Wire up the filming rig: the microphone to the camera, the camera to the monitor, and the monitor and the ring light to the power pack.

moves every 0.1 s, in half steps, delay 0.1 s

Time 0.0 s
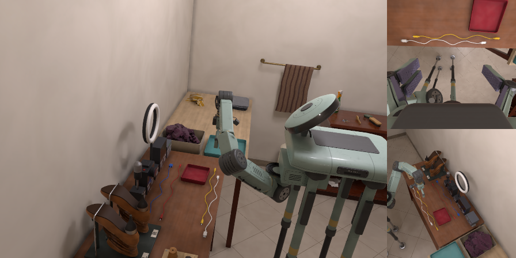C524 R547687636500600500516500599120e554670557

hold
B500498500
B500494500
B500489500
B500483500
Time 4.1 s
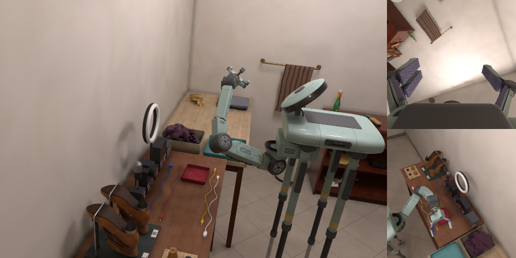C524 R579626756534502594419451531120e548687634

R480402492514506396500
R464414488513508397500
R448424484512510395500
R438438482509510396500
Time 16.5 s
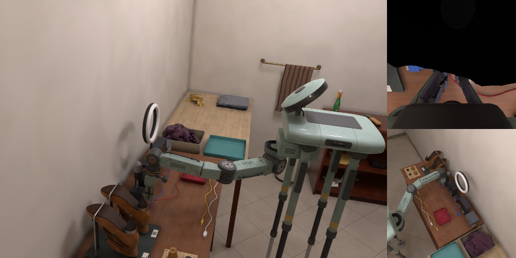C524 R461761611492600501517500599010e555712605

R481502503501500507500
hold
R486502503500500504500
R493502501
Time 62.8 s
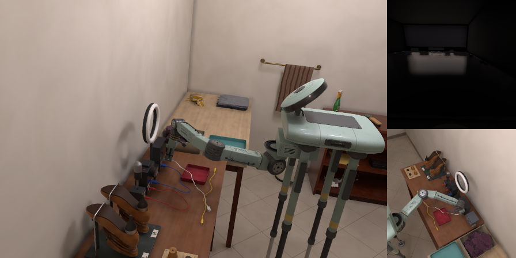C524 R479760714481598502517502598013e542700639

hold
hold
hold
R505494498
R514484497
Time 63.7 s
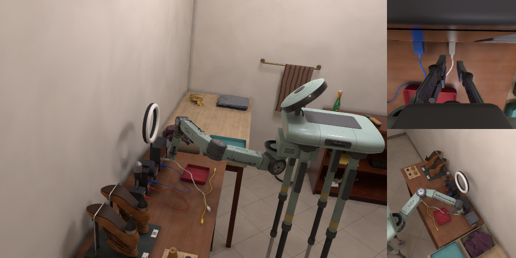C524 R486754712481598502516501599022e545697634

R564484409500452496500e533498418
R559494390500440494500e542498411
R556498382502434494500e555486410
R556498380501432496500e561490412
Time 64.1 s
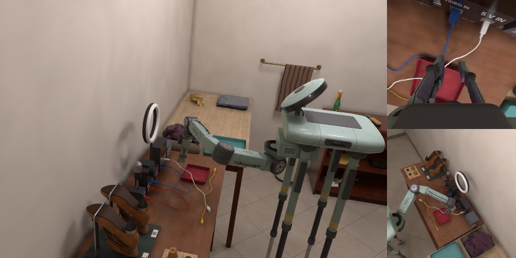C524 R500750694483598496483501599030e553693617

R557500379500430494500e559514412
R556500382502432494500e563518417
R556502380501432496500e578504419
R558500381501432496500e587494427
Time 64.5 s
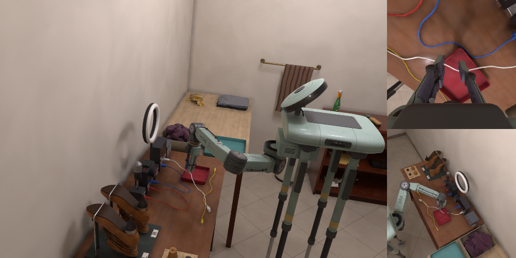C524 R512749669489599491437500578030e567694597

R557500379501430496500e597494429
R556504382503432497500e600496439
R556506382503432497500e604500445
R557510383503432497500e607502452
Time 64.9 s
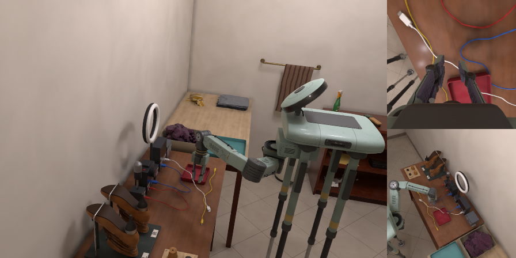C524 R525750643495599489407499538030e587693582

R553514390503436499500e600504465
R549516399503442499500e593508472
R538514420501454498500e572506481
R524508449501470498500
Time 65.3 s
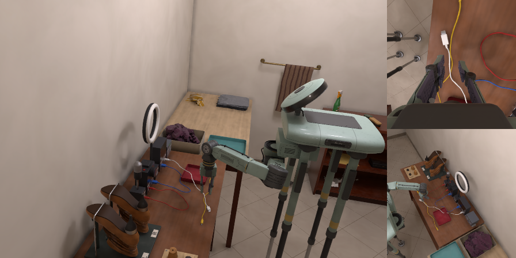C524 R536752619500600491400500491030e610694573

R510504476500486500500
hold
R500500500498500499500
hold
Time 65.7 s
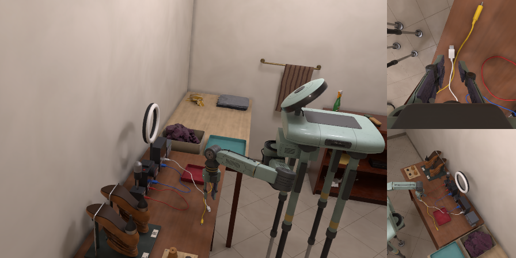C524 R540753612502600492403500476030e617695571

R500502500500500500493
R500512500
R499528502
R499550502
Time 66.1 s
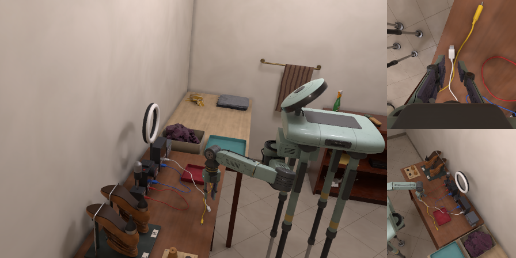C524 R540754612502600492403500476023e616695571

R499562502
R499556502500498500500e493522495
R500544500e494514498
R500526500
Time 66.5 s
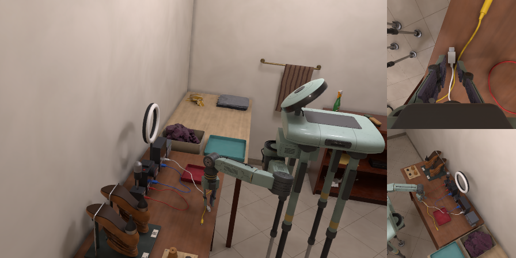C524 R540766613502600492403500476023e615701570

R500516500
hold
hold
R502508501501500498477
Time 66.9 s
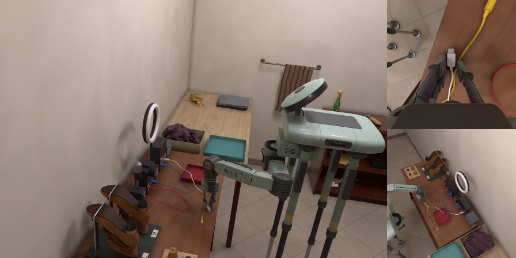C524 R539769612502600492403500476023e615702570

hold
hold
hold
hold
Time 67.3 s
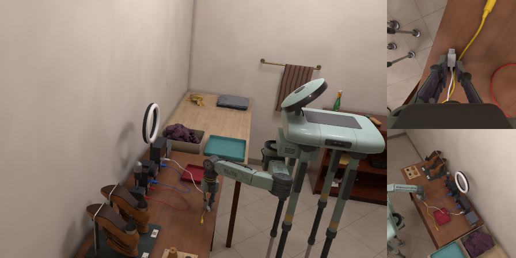C524 R539769612501600492403499475017e615702570

hold
hold
hold
hold
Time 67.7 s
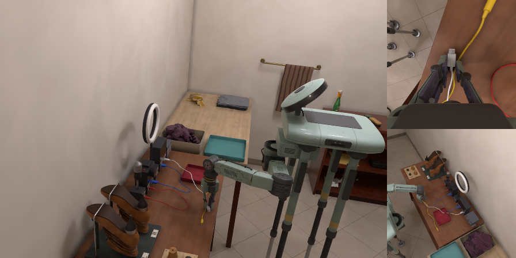C524 R539769612501600492403499475016e615702570

hold
R504494501
R503478503499502497500
R496448509498504499500
R490420520500506500500e488460513
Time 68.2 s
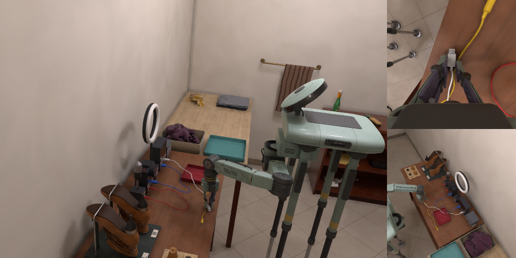C524 R540767613502600491403500476016e615701570

R484404539500512500500e476452518
R480402555500520500500e463452524
R481406570500528500500e452456528
R484414584501536498500e445462530
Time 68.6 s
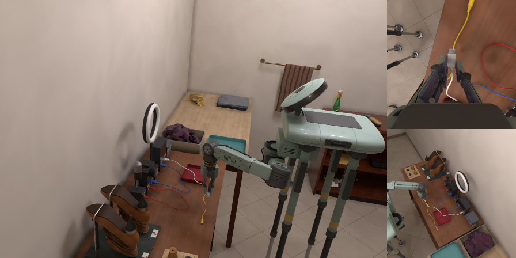C524 R537748620501600491401500485016e610692574

R486422595501544498500e437466535
R486428600500548500500e432468540
R487434603500548500500e432470546
R489438608502550501500e430472552
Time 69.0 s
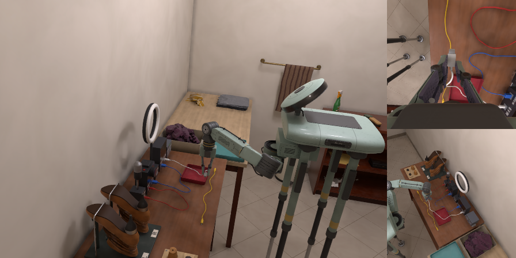C524 R533730640499600491401500516016e596684582

R487450613502552501500e426478557
R484468614502552501500e421486563
R486486617500554500500e421494568
R483496623500556500500e420498576
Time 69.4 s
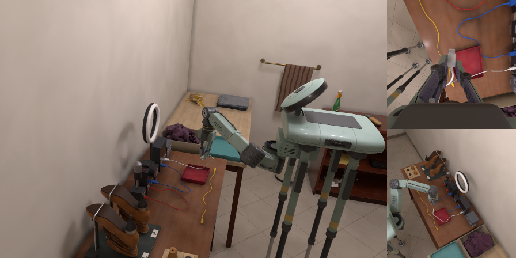C524 R530719664495600492415500552016e580678594

R482502626502556501500e422502581
R482506622502556501500e428508583
R476514615502554501500e434516584
R466528607502550501500e439524583
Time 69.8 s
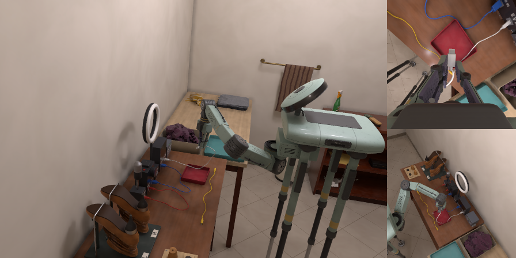C524 R527719691493600495444501583016e563679613

R452546599502548501500e443536578
R442560591502544501500e449542574
R437570587502544501500e453548574
R438572581502540501500e461550571
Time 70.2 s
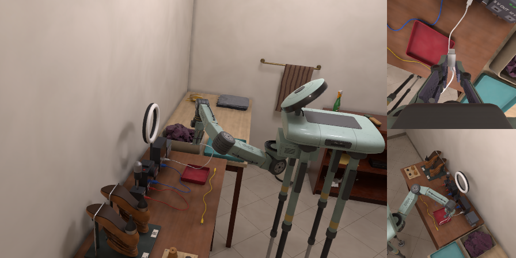C524 R517728714493600498478501598016e550685631

R434576568504536501500e466554564
R429582558503532503500e473552558
R425586541501526503500
R424586528501520503500
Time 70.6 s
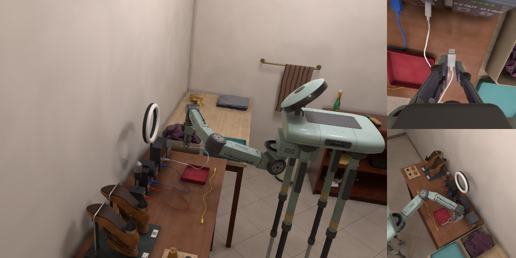C524 R504744729493600501506500600016e542696647

R431570516501510503500
R445548508501504503500
R462526504
R477514499
